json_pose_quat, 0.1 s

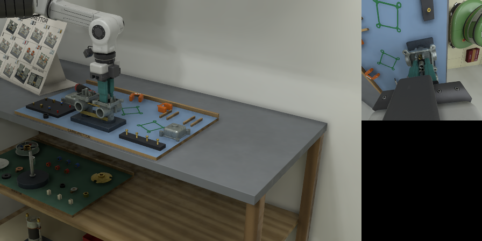R 623 -56 113, 0 0 -100, -100 2 0, 18. Base. Camera -581 -1080 705, 78 48 -39, 53 -85 2
{"arm": {"position": [0.623, -0.056, 0.113], "rotation": [0.000, 0.701, -0.713, 0.002], "gripper": 0.018}, "base": [0.000, 0.000, 0.000]}

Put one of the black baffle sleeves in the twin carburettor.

{"arm": {"rotation": [0.000, 0.701, -0.713, -0.002], "gripper": 0.033}}
